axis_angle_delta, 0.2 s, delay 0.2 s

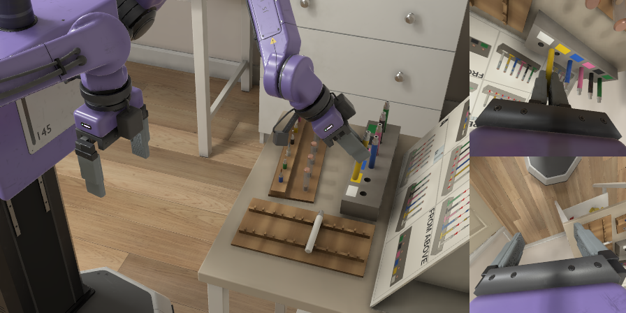R 333 -99 236, 0 0 -100, 0 100 0, 94. L 578 275 113, 60 30 -75, -54 83 -10, 11. Base. Camera 874 -639 856, -41 66 -63, 85 52 -1

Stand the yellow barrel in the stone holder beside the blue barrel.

right position: 0.0 0.0 0.0
left position: 1.1 1.6 -0.4; rotation: 0.78 -0.37 -0.50 11.9; gripper: 0.0
base: 0.0 0.0 0.0
